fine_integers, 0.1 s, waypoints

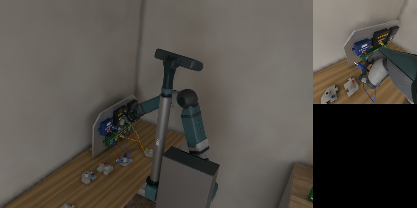R 157 569 1095, -43 34 -84, 81 56 -19, 0, tips 18 36 105, 19 56 107, 7 45 63. Base. Camera -1124 -303 2020, 81 40 -42, 48 -87 11
15744,56931,109527,-12545,-22406,-1192,0,1789,3572,10512,1875,5556,10701,665,4479,6292,0,0,0

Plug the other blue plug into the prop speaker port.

22072,53793,111026,-14401,-20905,-1610,69,2136,5724,9122,2395,3455,9100,664,4391,6284,1,0,-2
